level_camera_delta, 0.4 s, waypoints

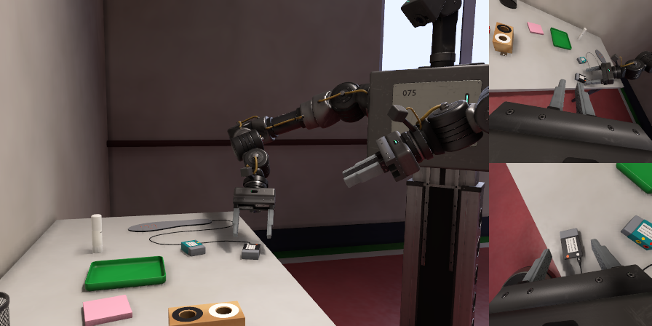R 22 292 993, -7 77 -64, -99 0 11, 76. L 213 116 781, -82 50 28, 13 -30 94, 20. Camera 345, 0 11 99, 100 -1 0

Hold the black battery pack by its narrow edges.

R497532483500501500500 L500500500
